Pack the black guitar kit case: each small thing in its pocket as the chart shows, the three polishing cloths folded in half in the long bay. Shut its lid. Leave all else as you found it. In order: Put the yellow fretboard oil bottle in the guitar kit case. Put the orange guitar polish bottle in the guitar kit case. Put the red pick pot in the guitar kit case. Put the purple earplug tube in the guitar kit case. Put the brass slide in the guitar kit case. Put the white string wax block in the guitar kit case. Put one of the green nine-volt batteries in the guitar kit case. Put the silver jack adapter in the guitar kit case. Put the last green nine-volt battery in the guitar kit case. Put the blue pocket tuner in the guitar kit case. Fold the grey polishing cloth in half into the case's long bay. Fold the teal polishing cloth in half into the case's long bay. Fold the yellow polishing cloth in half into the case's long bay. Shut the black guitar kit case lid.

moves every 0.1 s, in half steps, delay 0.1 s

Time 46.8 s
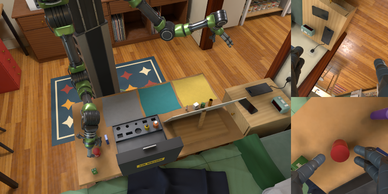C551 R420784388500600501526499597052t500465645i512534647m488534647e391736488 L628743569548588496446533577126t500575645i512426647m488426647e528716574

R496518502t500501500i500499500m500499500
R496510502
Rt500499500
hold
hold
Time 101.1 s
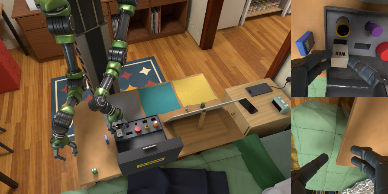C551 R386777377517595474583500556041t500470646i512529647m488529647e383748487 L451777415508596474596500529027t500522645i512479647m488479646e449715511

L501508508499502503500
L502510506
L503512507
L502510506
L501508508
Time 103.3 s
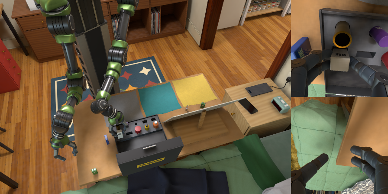C551 R386777377517595474583500556041t500470646i512529647m488529647e383748487 L452785416506596474596502528026t500523645i512479646m488479646e449714511

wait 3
L501500508
L501496508
L502496510
L500496511
L499496513
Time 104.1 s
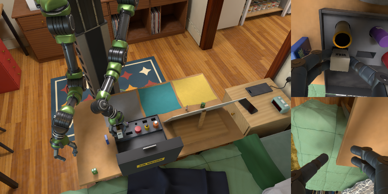C551 R386777377517595474583500556041t500470646i512529647m488529647e383748487 L452785416506597475596502528027t500523645i512479646m488479646e449715511

L497496514
hold
hold
hold
L499498509t500494499i500507498
Lt500495500m500505499
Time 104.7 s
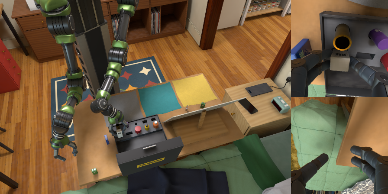C551 R386777377517595474583500556041t500470646i512529647m488529647e383748487 L451784417506597475596502528027t500523645i512479646m488479646e449716512

L500500511i500506498
L501502508t500495499i500505498m500504499
L501506508
L500506506i500504499
hold
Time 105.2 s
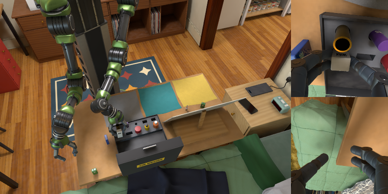C551 R386777377517595474583500556041t500470646i512529647m488529647e383748487 L451785417506597475596502528027t500524646i512479646m488479646e449716512

Lt500495499m500503499
hold
hold
L502498506
L503496503
L505496502
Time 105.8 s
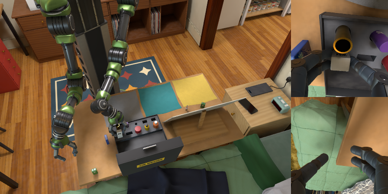C551 R386777377517595474583500556041t500470646i512529647m488529647e383748487 L451786417506597475596502528027t500523646i512479646m488479646e449716512

L504494500
L505496502
L505496502
L504496505
hold
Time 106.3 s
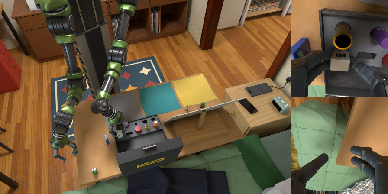C551 R386777377517595474583500556041t500470646i512529647m488529647e383748487 L452785416506597475596502528027t500523646i512479646m488479646e449714510

hold
hold
L501500508
L501502508
L501504508
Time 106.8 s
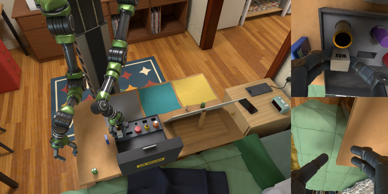C551 R386777377517595474583500556041t500470646i512529647m488529647e383748487 L452785415506597475596502528027t500523646i512479646m488479646e449713510

L501504508
hold
L502502510
hold
hold
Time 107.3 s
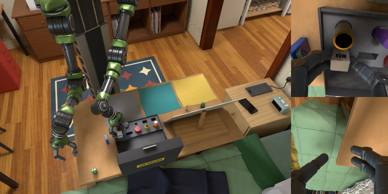C551 R386777377517595474583500556041t500470646i512529647m488529647e383748487 L452787415506597475596502528027t500523646i512479646m488479646e449713509

hold
hold
Lt500498499i500502500m500501500
Lt500499500i500501500m500501500
Lt500502500i500498500m500498500
Lt500503500i500497500m500497500
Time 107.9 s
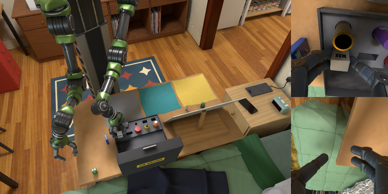C551 R386777377517595474583500556041t500470646i512529647m488529647e383748487 L452787415506597475596502528028t500524646i512479647m488478647e449713509

Lt500504500i500496500m500496500
Li500496500
hold
Lt500501500i500496500
Lt500501500
Li500496500
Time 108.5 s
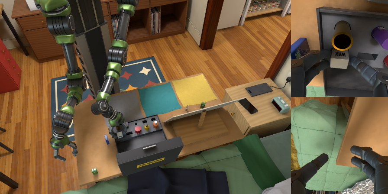C551 R386777377517595474583500556041t500470646i512529647m488529647e383748487 L452787415506597475596502528036t500528646i512475646m488474647e449713510

hold
hold
Li500496501
hold
L500498511
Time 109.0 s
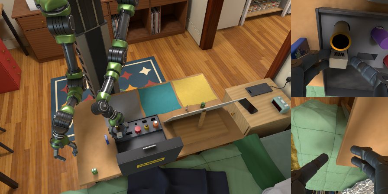C551 R386777377517595474583500556041t500470646i512529647m488529647e383748487 L452787415506597475596502528038t500529646i512474646m488474647e449713510

hold
hold
L500498511
hold
hold
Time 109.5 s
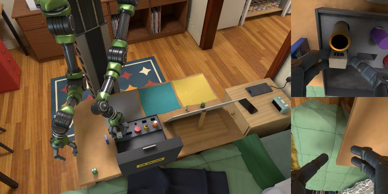C551 R386777377517595474583500556041t500470646i512529647m488529647e383748487 L451787415506597475596502528038t500529646i512474646m488474647e449713510

hold
hold
hold
hold
L499484509
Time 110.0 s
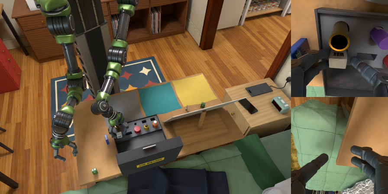C551 R386777377517595474583500556041t500470646i512529647m488529647e383748487 L451787415506597475596502528038t500529646i512473646m488474647e449713510

L499468509
L502446510i500499501
L507432512i500501500m500499500
L523432525500504500500i500502500
L543442536502510499500t500499500
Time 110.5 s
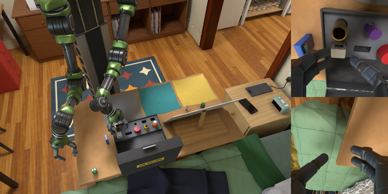C551 R386777377517595474583500556041t500470646i512529647m488529647e383748487 L452776417505596474596502527039t500529646i512472647m488474647e450718513

L562462550504514498500
L571474557504518498500
L575484560504518498500
L575486560504518498500
L575486560504518498500
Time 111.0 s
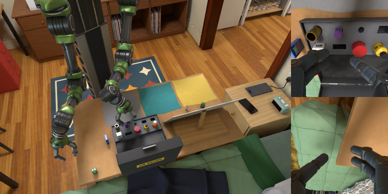C551 R386777377517595474583500556041t500470646i512529647m488529647e383748487 L465770426503597476599501517038t500528646i512473647m488473647e456729522

L575486560504518498500
L568488554504516498500
L559490547504514498500
L544492538502510499500
L531494528502508499500
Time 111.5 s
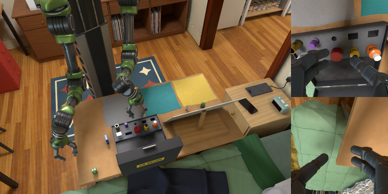C551 R386777377517595474583500556041t500470646i512529647m488529647e383748487 L481767438501598478600500504038t500528646i512473647m488473647e464738534

L518498516
hold
hold
hold
L516500508500502500500
L537500515500504500500
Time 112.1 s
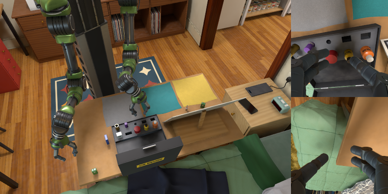C551 R386777377517595474583500556041t500470646i512529647m488529647e383748487 L483767440501598479600500502038t500528646i512473647m488473647e465739536

L563500526502506499500
L580500532503508501500
L595500536504510500500
L603500539504512498500
L606500542504514498500
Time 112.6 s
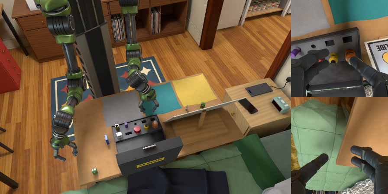C551 R386777377517595474583500556041t500470646i512529647m488529647e383748487 L501767445499598481600500495038t500528646i512473647m488473647e472741540

L608500542504512498500
L608500542504512498500
L608500542504512498500
L608500542504512498500
L608500542504512498500i500501500
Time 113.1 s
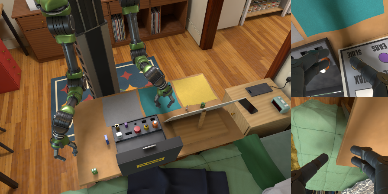C551 R386777377517595474583500556041t500470646i512529647m488529647e383748487 L524767454498599485599500486038t500528646i512473647m488473647e480742544

L608500542504512498500
L608502542504512498500
L609502544504512498500
L609500544504514498500
L610500541504514498500
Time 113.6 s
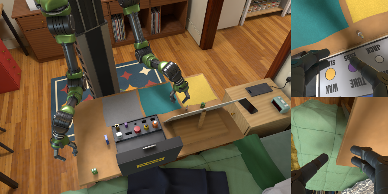C551 R386777377517595474583500556041t500470646i512529647m488529647e383748487 L548767462497599488597500476037t500528646i512474647m488473647e489741545

L609504537504512498500
L609510533504514498500
L608516526504516498500
L610522524502516499500
L606526521501516497500
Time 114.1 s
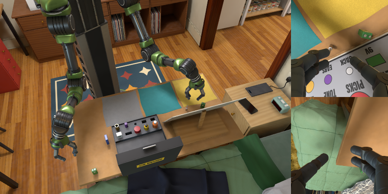C551 R386777377517595474583500556041t500470646i512529647m488529647e383748487 L572769468496600492594501465037t500528646i512474647m488473647e501736544

L591534516501514497500
L571540514501512497500
L541540509
L518536506
L502524506
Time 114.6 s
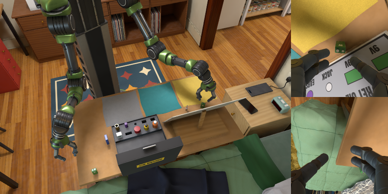C551 R386777377517595474583500556041t500470646i512529647m488529647e383748487 L586777470496600493591501458037t500528646i512474647m488473647e509732543

hold
L497504503
hold
hold
L499504503
L499510503t500499500m500501500
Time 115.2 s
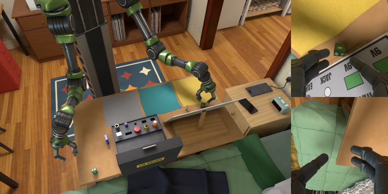C551 R386777377517595474583500556041t500470646i512529647m488529647e383748487 L586779470496600493591500458037t500528646i512474647m488473647e508732544

L497516503
L497522503
L497526503498500501500
L499528503
L499528503
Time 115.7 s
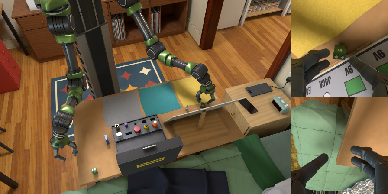C551 R386777377517595474583500556041t500470646i512529647m488529647e383748487 L586784470496600492591500458036t500527646i512474647m488474647e508733544

L498524501i500501500
L497518503
L497512503
hold
hold
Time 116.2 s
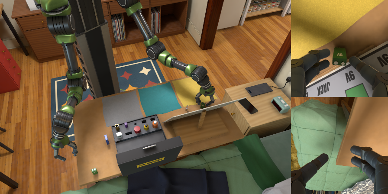C551 R386777377517595474583500556041t500470646i512529647m488529647e383748487 L586787470496600492591500458036t500527646i512475647m488474647e508733544

hold
L499500503t500495500i500505500m500504500
Lt500494500m500505500
Lt500494500i500505500m500505500
Lt500494500i500505500m500505500
Lt500494500i500505500m500505500
Lt500499500i500505500m500505500
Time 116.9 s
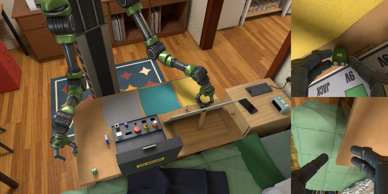C551 R386777377517595474583500556041t500470646i512529647m488529647e383748487 L586787470496600492591500458023t500520646i512480647m488480647e508733544

Lt500496498i500502499m500502499
Lt500493497i500504498m500504498
Lt500490496i500505498m500505498
Li500506498m500506498
hold
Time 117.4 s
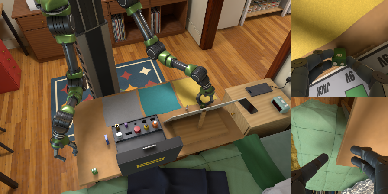C551 R386777377517595474583500556041t500470646i512529647m488529647e383748487 L586787470496600492591500458019t500518645i512483646m488480647e508733544

Lt500494498i500502499m500509497
hold
hold
L497498503
L497494503
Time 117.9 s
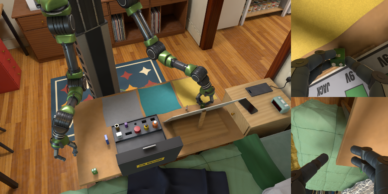C551 R386777377517595474583500556041t500470646i512529647m488529647e383748487 L586787470496600492591500458017t500517645i512485645m488479647e508733544

L497490503
L499486503
L499486503
L499486503
L499490503
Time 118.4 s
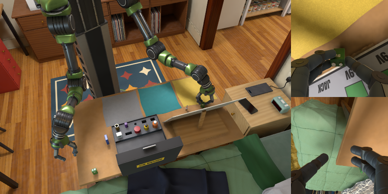C551 R386777377517595474583500556041t500470646i512529647m488529647e383748487 L586785470496600492591500458017t500517645i512485645m488479647e508733544

L499492503
hold
hold
hold
L498486505
L497470508
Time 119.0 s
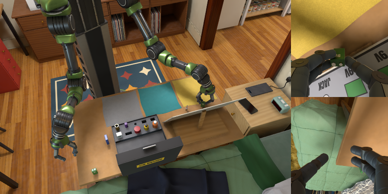C551 R386777377517595474583500556041t500470646i512529647m488529647e383748487 L586784470496600492591500458017t500517645i512485645m488479647e508733544

L497450508t500495499i500500501m500510497
L493436509
L478432505500496500500
L459438500500494500500
L436460492500490500500
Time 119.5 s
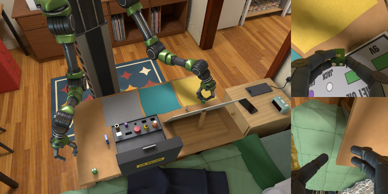C551 R386777377517595474583500556041t500470646i512529647m488529647e383748487 L584772471496600492591500459018t500517645i512485646m488480647e507733544

L423478487500486500500
L413494484500484500500
L411500483500484500500
L409502484500484500500
L411502483500484500500
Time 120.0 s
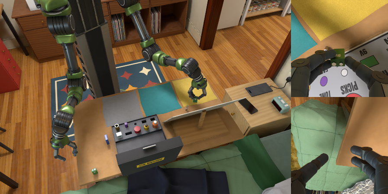C551 R386777377517595474583500556041t500470646i512529647m488529647e383748487 L567768467498600491595499469018t500517645i512485646m488480647e497738545

L411500483501484502500
L411502483501484502500
L411502483501484502500
L412502480500484500500
L413504478501482502500
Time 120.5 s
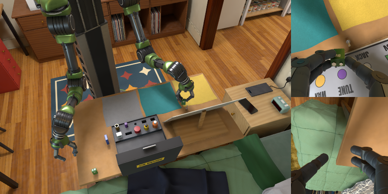C551 R386777377517595474583500556041t500470646i512529647m488529647e383748487 L548768463498600491598500481018t500517645i512485646m488480647e488741545

L413504473501480502500
L417506472500480504500
L418508469500480504500
L418510469500480506500
L415510468500478506500
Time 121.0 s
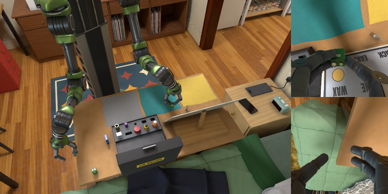C551 R386777377517595474583500556041t500470646i512529647m488529647e383748487 L531769457498600491600501494018t500517645i512485646m488480647e483741542

L415508468500478506500
L418508469500478504500
L418510469500478504500
L422514469500480504500
L435524473500484504500
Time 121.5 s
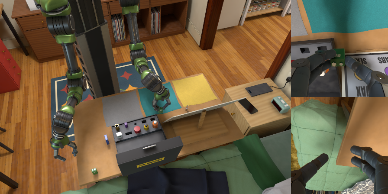C551 R386777377517595474583500556041t500470646i512529647m488529647e383748487 L511772449496599491599505512018t500517645i512485646m488480647e476738535

L451532477
L470534484499496503500
L484530492
L493518499
hold
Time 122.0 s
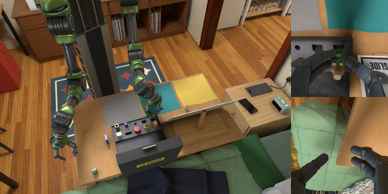C551 R386777377517595474583500556041t500470646i512529647m488529647e383748487 L503778444495599490598507518018t500517645i512485646m488480647e474737533

hold
hold
L502502504
L501506502499502498500
L499508503501504497500
L497510503
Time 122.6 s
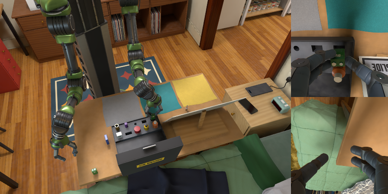C551 R386777377517595474583500556041t500470646i512529647m488529647e383748487 L503779444495599490598506517018t500517645i512485646m488480647e474737533

L497510503504504498500
L499510503
L499508503502504499500
hold
hold
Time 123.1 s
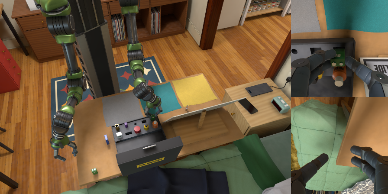C551 R386777377517595474583500556041t500470646i512529647m488529647e383748487 L502781444496600492599505514018t500517645i512485646m488480647e473737533

L500502504499500498500
hold
hold
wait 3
L500502504
L500504504
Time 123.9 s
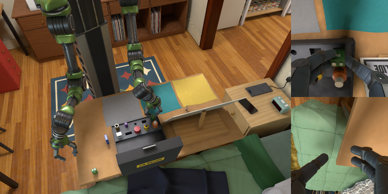C551 R386777377517595474583500556041t500470646i512529647m488529647e383748487 L502781444496600492599505514018t500517645i512485646m488480647e473737533

L500506504
L499506503
hold
hold
hold
